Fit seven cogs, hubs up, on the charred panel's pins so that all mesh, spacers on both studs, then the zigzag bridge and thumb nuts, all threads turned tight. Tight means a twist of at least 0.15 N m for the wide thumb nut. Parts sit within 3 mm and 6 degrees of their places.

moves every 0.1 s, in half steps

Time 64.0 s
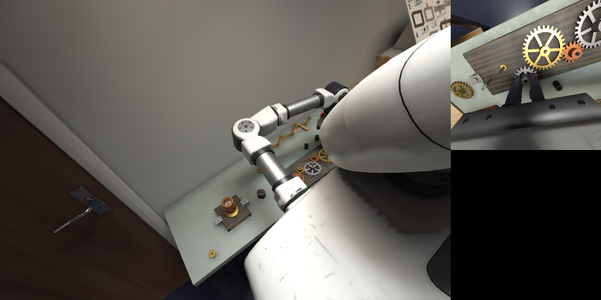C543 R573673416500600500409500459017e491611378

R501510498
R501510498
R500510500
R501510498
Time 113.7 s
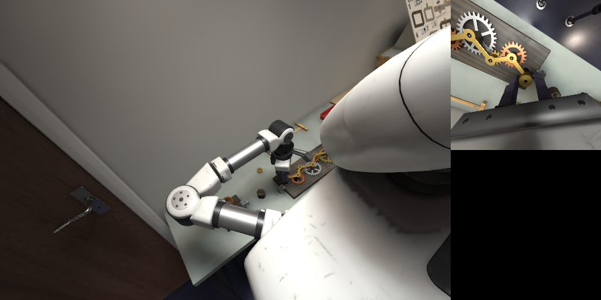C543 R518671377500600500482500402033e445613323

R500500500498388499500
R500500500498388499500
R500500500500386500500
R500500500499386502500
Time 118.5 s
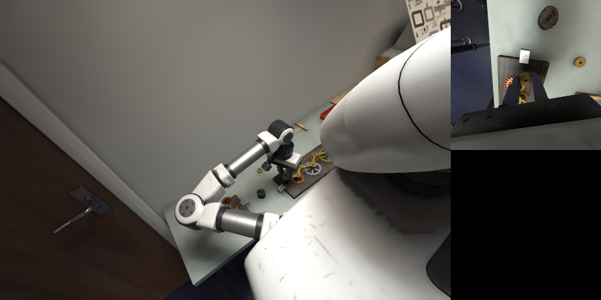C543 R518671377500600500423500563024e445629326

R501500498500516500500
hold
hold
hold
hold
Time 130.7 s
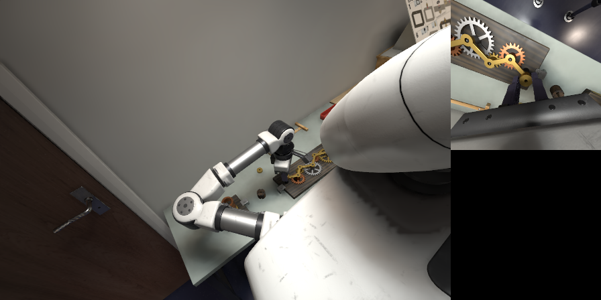C543 R518672377500600501456501410024e444625325

R500502500500614500500
R501502498500614500500e501512506
R500502500500614500500e498482496
R500502500501614498500
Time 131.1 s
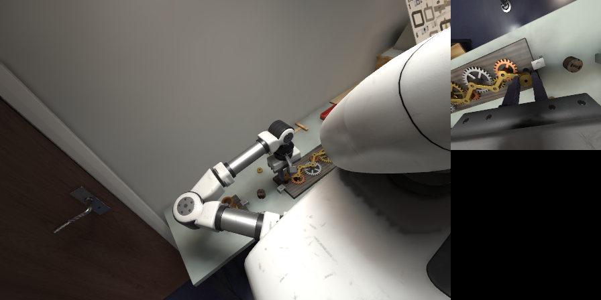C543 R518672377500600500405500470024e444626325

R500502500501614498500
R500502500503614500500
R501502498503614500500
R501502498501606498510
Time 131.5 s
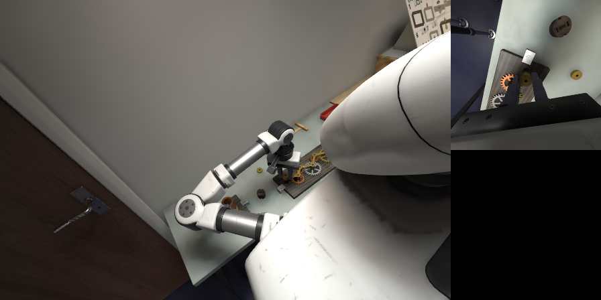C543 R518672377500600501412500547024e444629326

R501502498500574500509
R501502498500540500500
hold
hold
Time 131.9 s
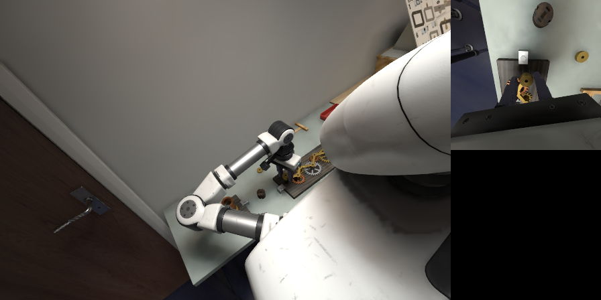C543 R518672377500600500427500568033e445631326

R502500501
hold
hold
hold
R500500500500456500500
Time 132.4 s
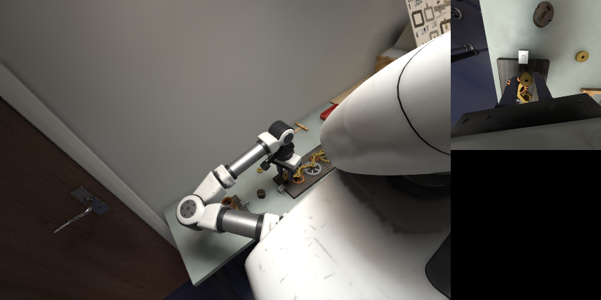C543 R518672377500600500427500568033e445631326

R500500500500410500500
R498500499497386500500
R498500499497384500500
R500500500498384499500
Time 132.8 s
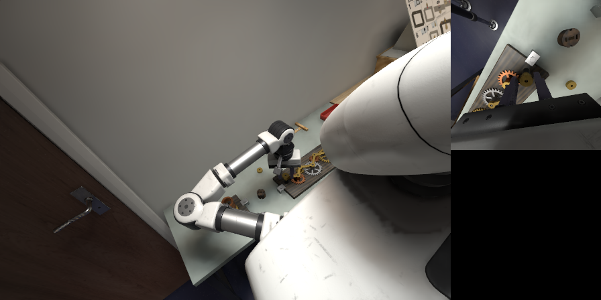C543 R518672377500600500400500505033e444626325

R500498500500384500500
R500498500500384500500
R500500500499384502500e498478496
R500500500498386499500
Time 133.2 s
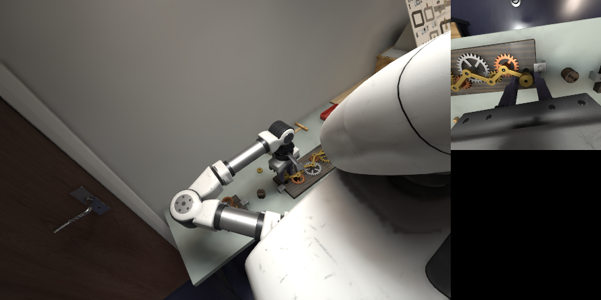C543 R518672377500600500428500431033e444621324

R500500500498386499500
R500500500498384499500
R500500500499384502500
R500500500499384502500
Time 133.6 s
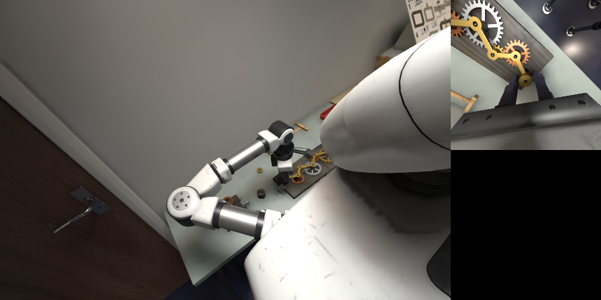C543 R518672377500600500500500400033e445615323

R500500500500384500500
R500500500498384499500
R500500500498384499500
R500498500500384500500
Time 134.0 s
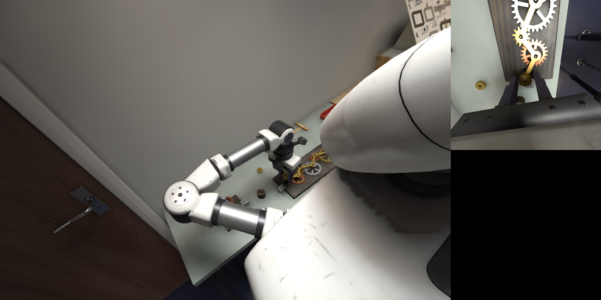C543 R518672377500600500573500432033e446608322

R498498499500384500500
R498500499500386500500e509466492
R500500500498386499500
R502500501497384500500e500498503
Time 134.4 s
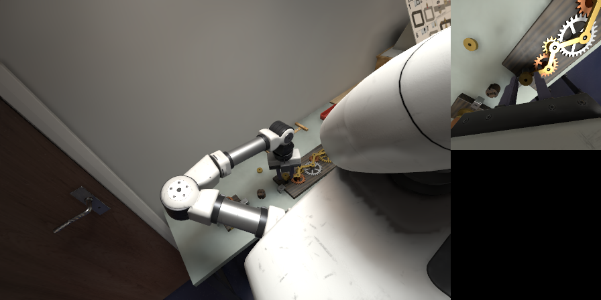C543 R518672377500600500600500505033e448600320

R500500500497384500500e500502503
R500500500499384502500e496510502
R500498500499384502500e499504502
R502500501500384500500
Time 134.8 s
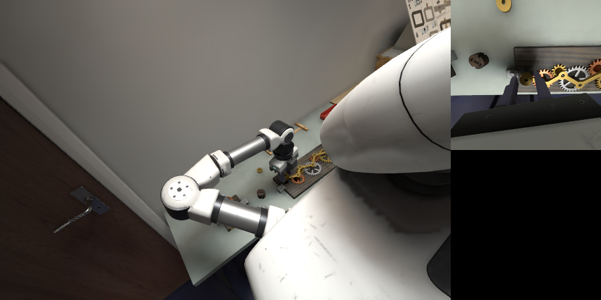C543 R518672377500600500564500577033e448602321

R499500502500386500500e498504499
R500500500500386500500e498504499
R500500500498392499467
R500500500499434502500
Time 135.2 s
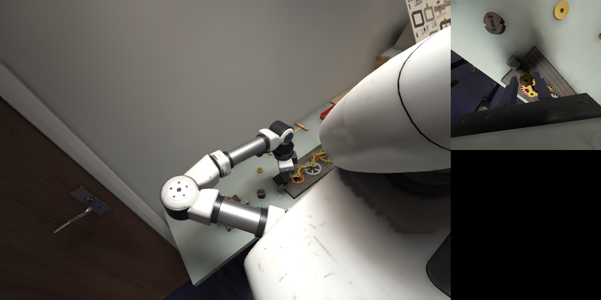C543 R518672377500600501491500600033e448600320

R500500500499488502500
R500500500500550500500
R501500498501592498500e488540503
R501500498501614498500
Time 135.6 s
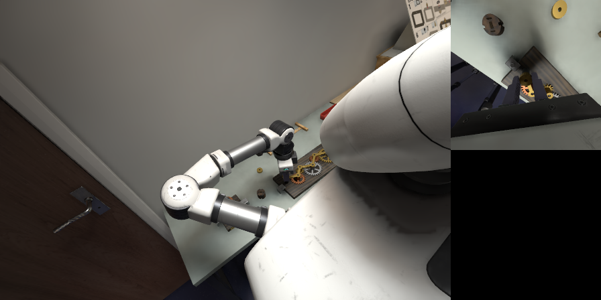C543 R518672378500600500512500599024e447602321

R501500498500620500500
R501500498500620500500
R501500498501618498500
R501500498501618498500e490542503
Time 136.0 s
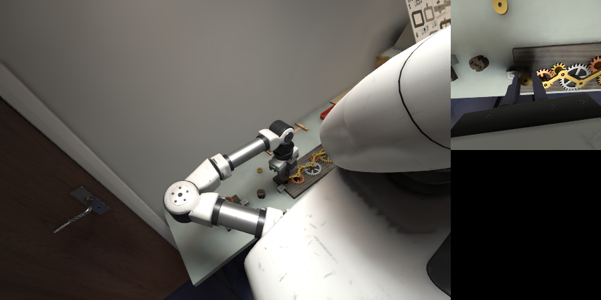C543 R518672378500600500581500558024e446609322

R501500498501618498500
R501500498501620498500
R501500498501620498500
R501500498501618498500
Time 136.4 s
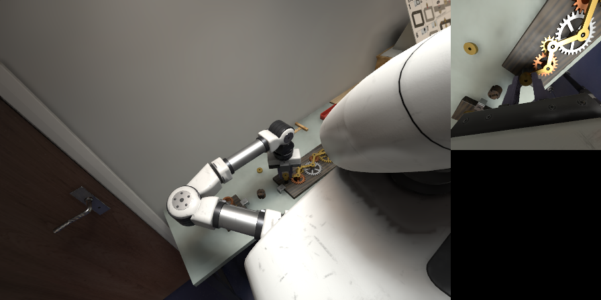C543 R518672378500600500598500479024e445616323

R501500498501618498500e498538506
R501500498500620500500
R501500498500620500500
R501500498501618498500
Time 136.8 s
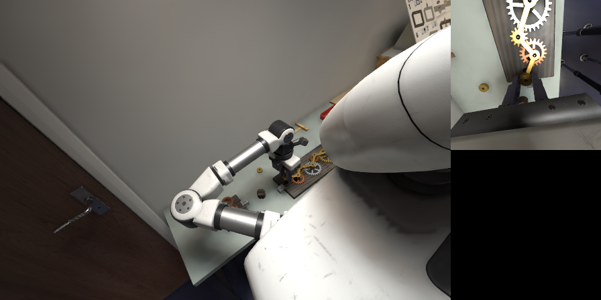C543 R518672378500600500551500414024e444623325

R501500498501618498500
R501500498501618498500
R501500498502620501500e498496499
R501500498503620500500
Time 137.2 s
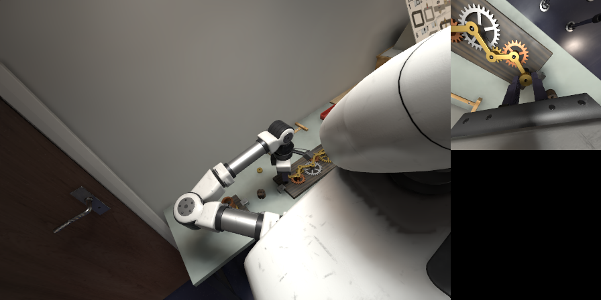C543 R518672377500600500472500404024e444626325

R501502498501618498500
R501500498500618500500
R501500498500618500500e500492500
R501502498501620498500e501482496
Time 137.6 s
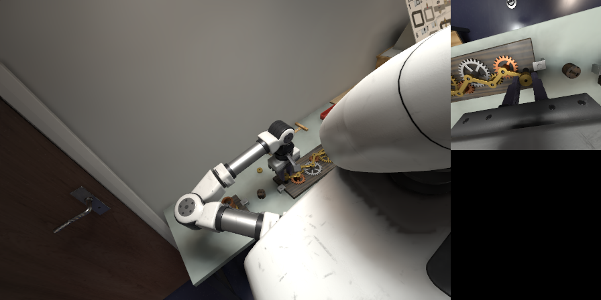C543 R518672377500600500410500456024e444627326

R501502498501614498500
R501502498500592500500
R501500498500568500500
R501500498500552500500
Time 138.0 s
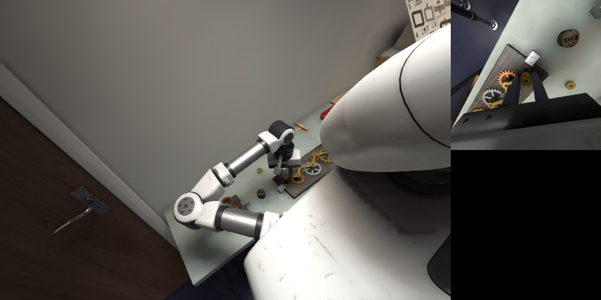C543 R518672377500600500402500519025e444627326

R502500501501542498500
R502500501501526498500
hold
hold
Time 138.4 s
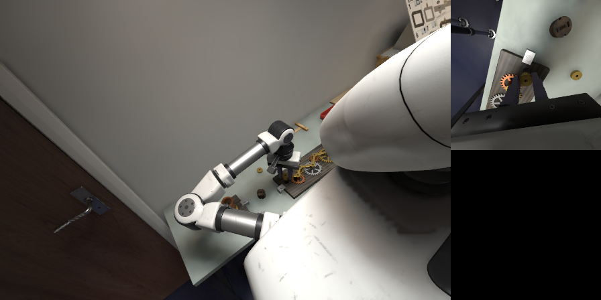C543 R518672377500600500407500538025e444628326

R503500500500528500500
R503500500500550500500
R503500500500542500500
hold
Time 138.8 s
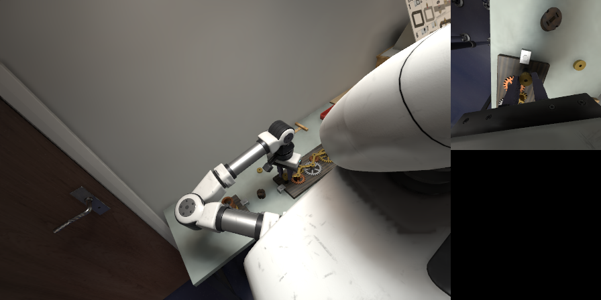C543 R518672377500600500418499557025e445629326

R501500498
hold
R501500498498502499512
hold
hold
